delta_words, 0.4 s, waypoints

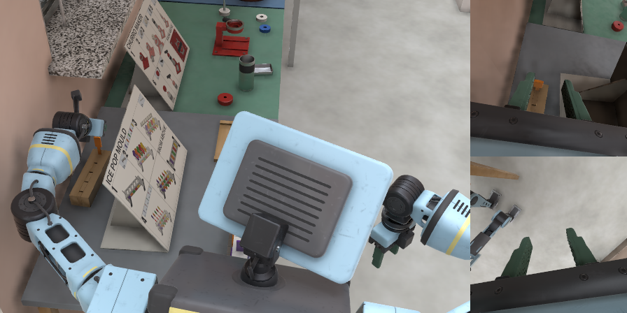R 383 1123 872, 1 100 0, 76 -1 65, 54. L -394 1134 1347, 10 65 75, 99 2 -15, 43. Base. Camera 1316, 1 68 73, 100 -2 0

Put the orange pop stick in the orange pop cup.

R right 0 L left 10 down 35 away 31 cw 1 B500500500
